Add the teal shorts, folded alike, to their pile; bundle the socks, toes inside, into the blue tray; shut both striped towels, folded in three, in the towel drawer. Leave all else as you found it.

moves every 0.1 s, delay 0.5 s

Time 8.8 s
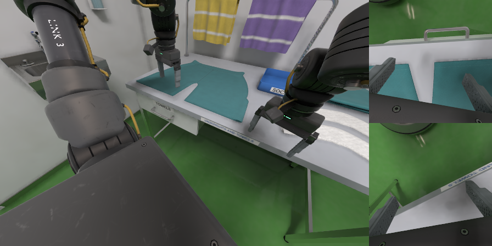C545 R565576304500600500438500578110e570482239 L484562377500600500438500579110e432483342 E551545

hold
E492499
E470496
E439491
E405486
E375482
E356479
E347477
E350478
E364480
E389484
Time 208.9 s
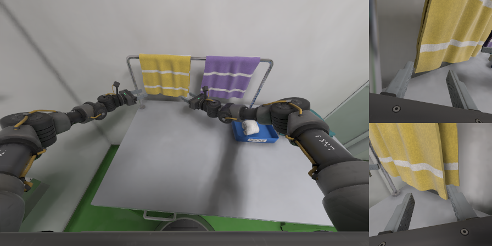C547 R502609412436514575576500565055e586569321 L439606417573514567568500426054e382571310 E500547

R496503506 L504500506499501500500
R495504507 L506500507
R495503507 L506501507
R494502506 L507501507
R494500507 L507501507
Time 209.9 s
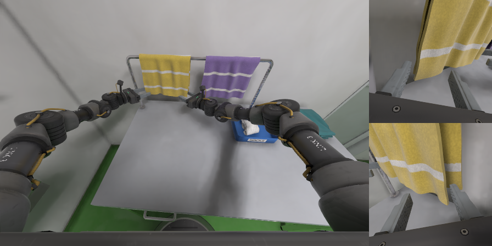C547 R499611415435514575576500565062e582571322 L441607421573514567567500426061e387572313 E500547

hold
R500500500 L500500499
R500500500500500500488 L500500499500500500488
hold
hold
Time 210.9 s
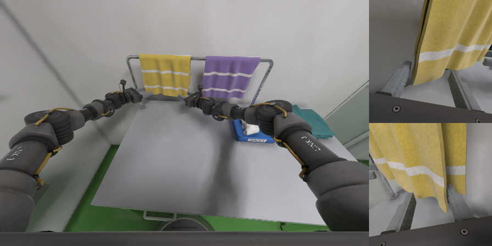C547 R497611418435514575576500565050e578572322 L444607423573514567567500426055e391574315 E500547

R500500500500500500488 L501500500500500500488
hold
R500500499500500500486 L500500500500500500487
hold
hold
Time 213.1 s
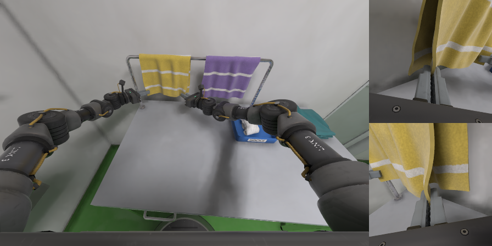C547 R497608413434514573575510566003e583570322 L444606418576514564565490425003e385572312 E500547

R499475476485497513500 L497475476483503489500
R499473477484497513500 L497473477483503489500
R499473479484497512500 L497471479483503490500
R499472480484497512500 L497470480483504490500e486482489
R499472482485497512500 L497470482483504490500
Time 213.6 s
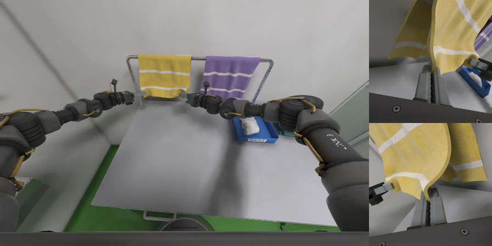C547 R496598400427515566566541563003e595564320 L442598405583515554555459427003e373566305 E500547

R499472482485497513500 L498471482483503490500
R499473483484497512500 L498471483482502491500
R499473485483498510500 L498472484482502492500
R499472486482499510500e508483497 L498471486482501492500
R499472486482499510500e506482498 L498473486482501492500
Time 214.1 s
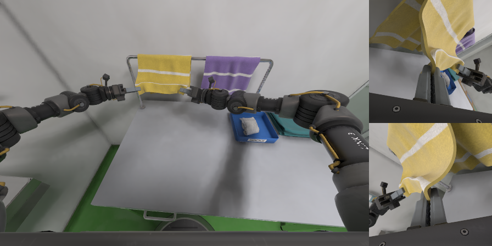C547 R496584390421515559551569552003e603558317 L440585394588515546542431441003e365559299 E500547

R499472487482499510500 L498472487481501493500
R499472487483499509500 L498473487481501493500
R499471488483499509500 L499470488482501493500
R499471488482499509500 L499471488481501492500
R499470489482499510500 L498470489481501493500
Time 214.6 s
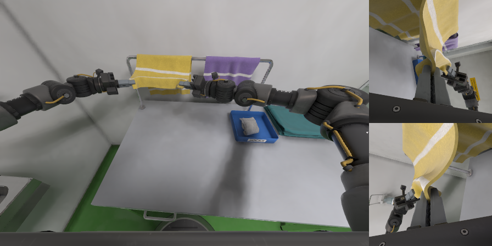C547 R495573383417515553537587533003e607554315 L439573388591515540531413461003e361554295 E500547

R499469489482499510500 L498470489481502493500
R499469489483499510500 L498470490482501493500
R499468490483499510500 L499469490482501492500
R499468490482499509500e501485498 L499468490481501493500
R499468490482499508500e500482498 L499467490481501494500
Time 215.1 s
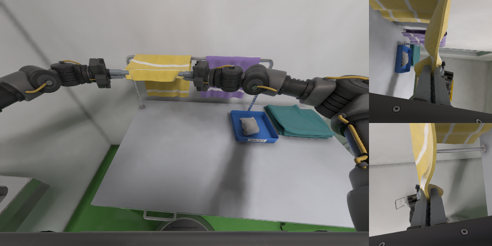C547 R494557377413516546520598503003e610545314 L438557381593516533518402494003e358548291 E500547

R500466490481499507500 L499465490481501495500
R500466490481499507500 L499465490481501496500
R500464491481499507500 L499465490481502496500
R499464491482499507500 L499464491481502496500
R499463492481499506500 L499463492480501496500
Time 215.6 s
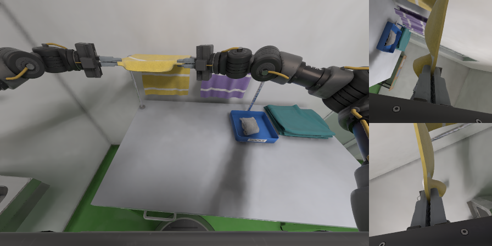C547 R494542372410514541504596474003e611539313 L437542376595514526508403525003e358543291 E500547

R499462492481499507500 L499462492480501496500
R500461492481499507500e495481498 L500462492480501495500e508479503
R500462492482499507500e494481498 L500462492481501496500
R500461493482499506500 L500461493482501496500
R499462494483499505500 L500461494483501497500
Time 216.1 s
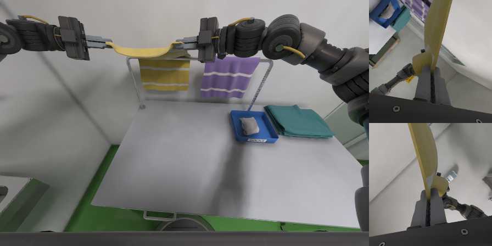C547 R493525368407515534494583445003e610531312 L437525372597515519502416555003e360535292 E500547

R500461495484499505500 L500462495483500497500
R500462495485500504500 L500461495484500498500
R500460495484500504500 L500461495484500498500
R500459495485500504500 L500460495484501498500
R499460496485500504500 L501460495484500498500
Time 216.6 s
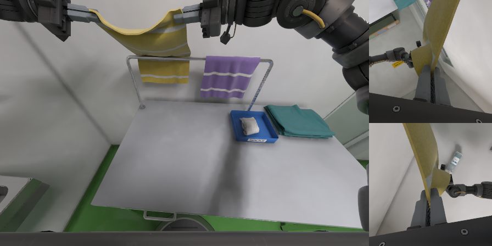C547 R493506364405515528487562422003e607522311 L436506368598514513499438578003e365524294 E500547

R500462496485500504500 L501461496485500499500
R500468497488500503500 L501468497488500499500
R500476498491500502500 L500476498491500499500
R499487499 L500487499
hold
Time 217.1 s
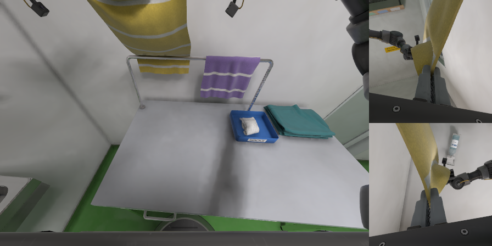C547 R493487362404514524483539409003e600512311 L436487366599514508498461592003e375509296 E500547

hold
hold
R501500499
L501500499
hold
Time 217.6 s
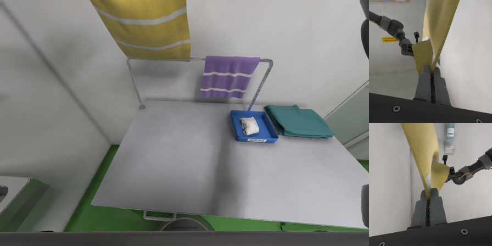C547 R493477362403514522482526405003e596506310 L436477365599514507497474596003e382499296 E500547

hold
hold
hold
hold
hold
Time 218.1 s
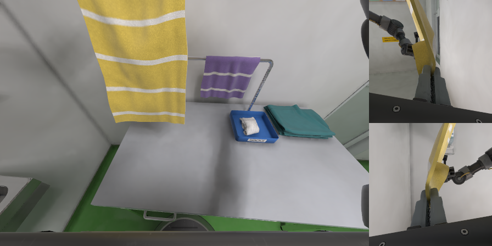C547 R493477361403514522482526405003e596506309 L436477365599514507497473596003e382499296 E500547

hold
hold
hold
hold
hold
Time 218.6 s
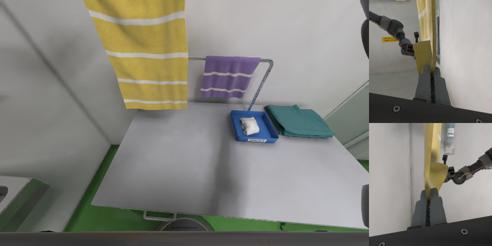C547 R493477361403514522482526405003e596506309 L436477365599514507497473596003e382500296 E500547

hold
hold
hold
hold
hold
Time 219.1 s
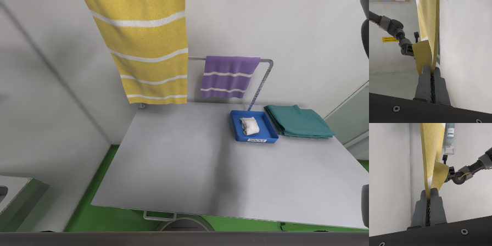C547 R493477361403514522482526405003e596506309 L436477365599514507497473596003e382499296 E500547

hold
hold
hold
hold
hold
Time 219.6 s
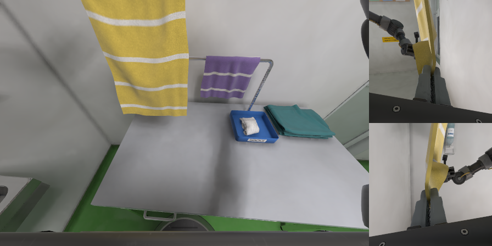C547 R493477361403514522482526405003e596506309 L436477365599514507497473596003e382499296 E500547

hold
hold
hold
hold
hold
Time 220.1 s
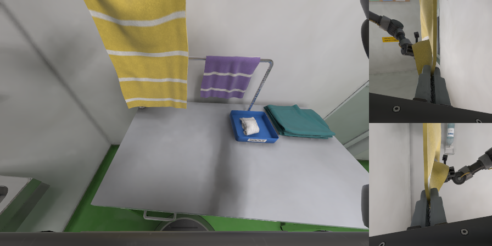C547 R493477361403514522482526405003e596506309 L436477365599514507497473596003e382499296 E500547

hold
hold
hold
hold
hold
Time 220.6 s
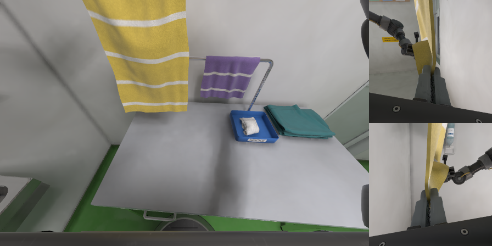C547 R493477361403514522482526405003e596506309 L436477365599514507497473596003e382499296 E500547

hold
hold
hold
hold
hold
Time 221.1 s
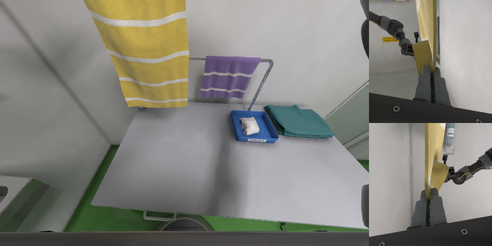C547 R493477361403514522482526405003e596506309 L436477365599514507497473596003e382499296 E500547

hold
hold
hold
hold
hold
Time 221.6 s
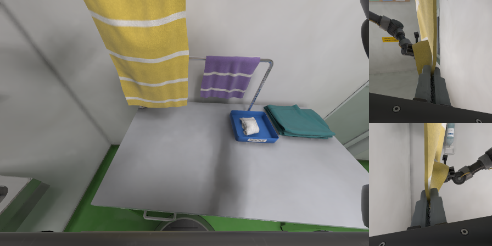C547 R493477361403514522482526405003e596506309 L436477365599514507497473596003e382499296 E500547

hold
hold
hold
hold
hold
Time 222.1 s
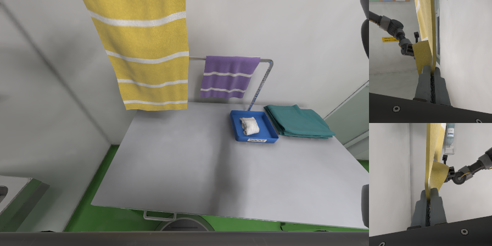C547 R493477361403514522482526405003e596506309 L436477365599514507497473596003e382499296 E500547

hold
hold
hold
hold
hold
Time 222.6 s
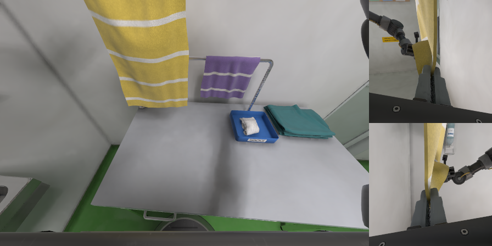C547 R493477361403514522482526405003e596506309 L436477365599514507497473596003e382499296 E500547

hold
hold
hold
hold
hold
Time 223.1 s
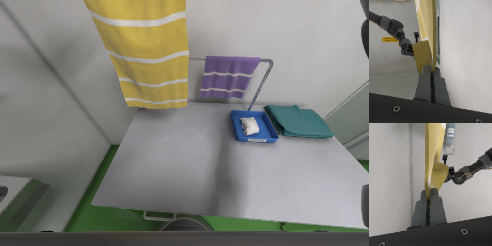C547 R493477361403514522482526405003e596506309 L436477365599514507497473596003e382499296 E500547

hold
hold
hold
hold
hold
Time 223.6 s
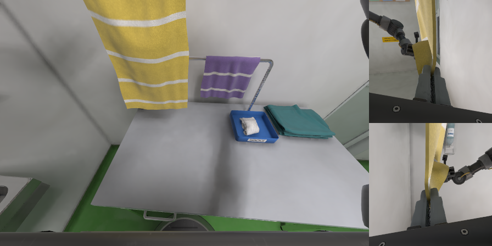C547 R493477361403514522482526405003e596506309 L436477365599514507497473596003e382499296 E500547

hold
hold
hold
hold
hold
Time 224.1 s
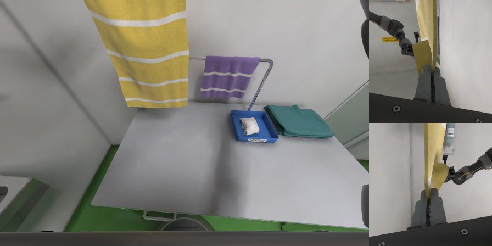C547 R493477361403514522482526405003e596506309 L436477365599514507497473596003e382499296 E500547

hold
hold
hold
hold
hold
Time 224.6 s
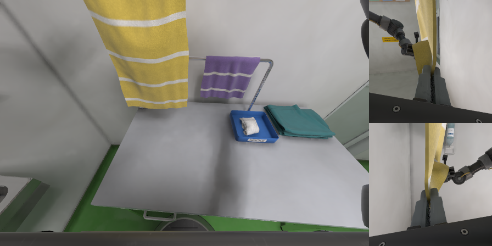C547 R493477361403514522482526405003e596506309 L436477365599514507497473596003e382499296 E500547

hold
hold
hold
hold
hold
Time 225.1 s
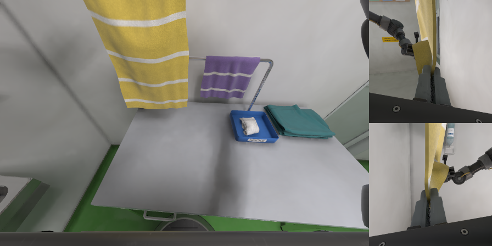C547 R493477361403514522482526405003e596506309 L436477365599514507497473596003e382499296 E500547

hold
hold
hold
R501505505498501500500 L500505505498499500500
R502511511497502501500 L500511511497498500500
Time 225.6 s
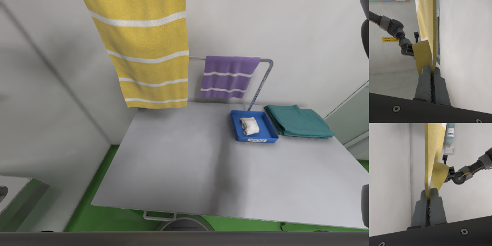C547 R493477361403514522482526405003e596506309 L436477365599514507497473596003e382499296 E500547

R503518517496503501500e504510503 L500518518496497500500
R504523522496504502500 L500523523496496499500
R505526523496504501500 L500526524495496499500
R505527522496504501500 L500526523495496499500
R504526521495505501500 L500526522495496500500
R503527520495505502500 L501526521496495500500
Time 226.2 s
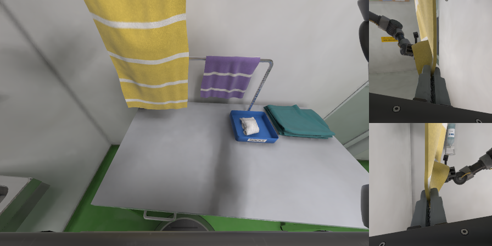C547 R493479364404514523481524405003e596509311 L436479368599514508496476597003e383501298 E500547

R503527520496505502500 L501528520496495500500
R503528520496505501500 L501528520496495499500
R502528520497505501500 L500529521496495499500
R501529521497505501500 L500529522497495499500
R501530521497505501500 L501530521497495500500
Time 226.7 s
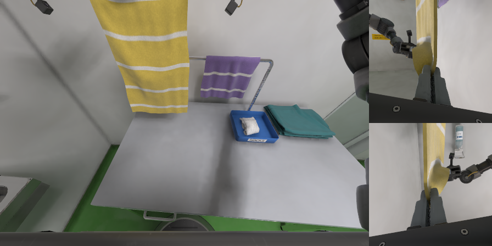C547 R495491373405514528475518405003e598515313 L436491378598514513490483598003e385506302 E500547

R502530519497505501500 L501530519497495500500
R502531515497505501500 L500530515497495499500
R501531511498504501500e505518502 L500530511498495499500
R500531505499503501500 L499532505
R500533501 L499533501
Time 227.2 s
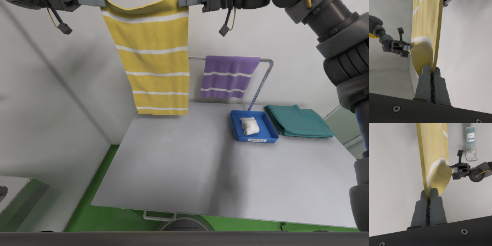C547 R496506385407514535466511407003e598526317 L437506389597514520481489598003e386516309 E500547

R501534498501500499500 L499533498501500500500
R501532496502499499500 L501531496502501501500
R500529490503497499500 L499529490503503501500
R499526482503495499500 L498526482503504501500
R499523475504494499500 L497523475504505501500
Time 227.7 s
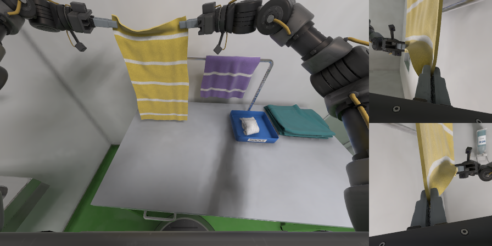C547 R497521390410514541460507409003e600536318 L437522395596514526475493597003e381528310 E500547

R498522470504494498500 L497522469504506501500
R499522468504494498500e516513493 L497522468504506501500
R499522469503494498500e514512493 L498523469503507501500
R499523471502494499500e513512493 L498523471503507501500
R499524473501494499500 L499524472502506501500
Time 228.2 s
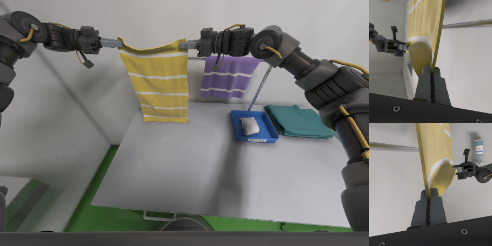C547 R497536386408514537464511407003e604546316 L437536391596514523479489597003e373540306 E500547

R499524474501494499500 L498524473501506501500
R498523473501494499500 L498523473501506501500
R498524473501494499500 L498524473501506501500
R499524474501494498500 L499524473501506501500
R499524474501494498500 L498524474501506501500
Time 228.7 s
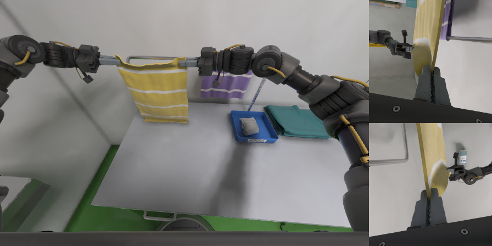C547 R495547371405514529473517405003e611552313 L435547376598515514488483598003e364550298 E500547

R499524474501495499500 L498524474501506501500
R499524474501495499500 L498524474501506502500
R498524474501495499500 L499524473500505502500
R498524473500496499500 L499524474500504501500
R498523474500497499500e506509494 L498523474500503501500
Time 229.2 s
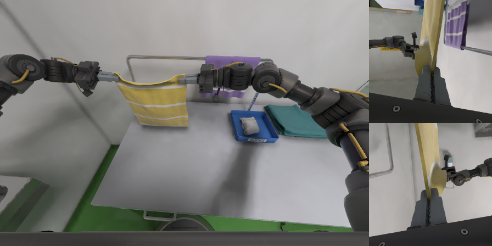C547 R495559359403516521482519403003e615559310 L435559364599516506498481598003e358556291 E500547

R499523474500497499500e505509494 L498523474
R499523475500497499500 L498523474500502501500
R499525474500497498500 L498524474500503501500
R499524474 L498523475500503501500
R499524474500497499500 L498524475500503501500
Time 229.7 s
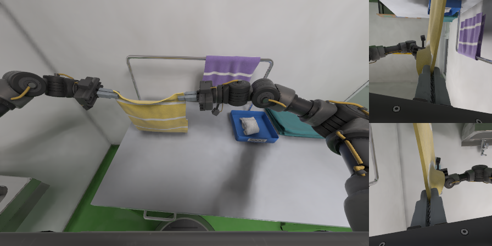C547 R494569347403517514489520403003e617565308 L434569352598518499505480598003e354560284 E500547

R498523474500497499500 L498524474500502501500
R498523474 L498524474500502502500
R499523474499498499500 L498523474
R499524475498499499500 L499523474499501501500
R499524475498500499500 L499524474498501501500
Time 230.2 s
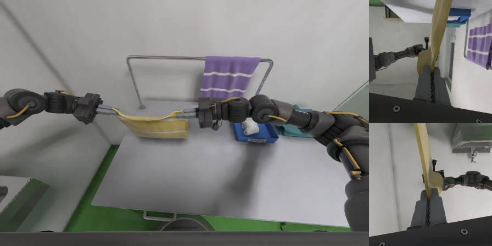C547 R493582334402519510494520402003e620573304 L433582339598519495509480598003e348565273 E500547

R498524474498500499500 L498524475498500502500
R499524475498500499500e501515492 L497524475498500502500
R499523475498500499500 L498523475498500501500
R499524475498500498500 L498523475498500501500
R498524475497500499500 L499523475498500501500
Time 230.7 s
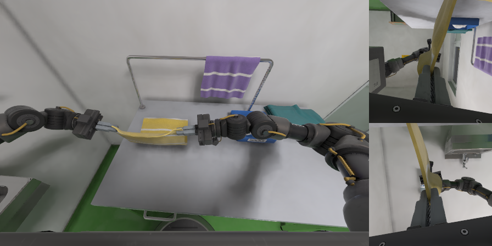C547 R492593323402521507497519402003e621579301 L432593327598521493511481597003e345566266 E500547

R498523475497500499500 L498523475498500502500
R499518480 L499519480498500501500
R500513485499500499500 L499513485
R500507492 L499507493499500501500
hold
